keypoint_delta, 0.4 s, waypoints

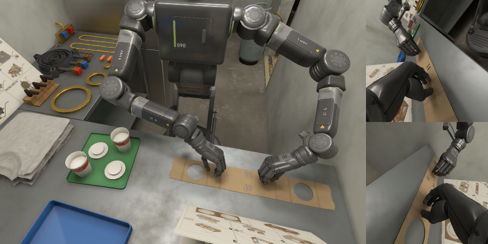R 113 740 382, 1 94 -35, 97 -9 -20, 16, tips 15 32 124, 21 62 125, 4 63 125, -12 63 122, -28 65 109. L 323 740 344, -15 94 -32, 97 8 -21, 15, tips 15 -32 124, 21 -62 125, 4 -62 125, -12 -63 122, -28 -65 109. Base. Camera 763, 0 76 65, 100 0 0

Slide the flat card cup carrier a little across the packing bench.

R500503499496500501504500499t500500500i500500500m500500500r500500500 L500503500496499501504499498t500500500i500500500m500499500r500500500 B500500500
